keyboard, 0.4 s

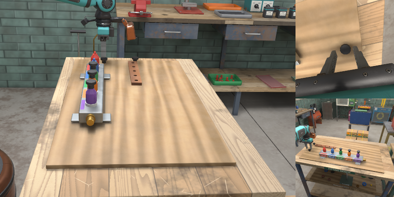R -174 466 1570, 0 100 0, -10 0 100, 43. Camera 525, 2 40 92, 100 -5 0

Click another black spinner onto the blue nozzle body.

> d1 f22 w1
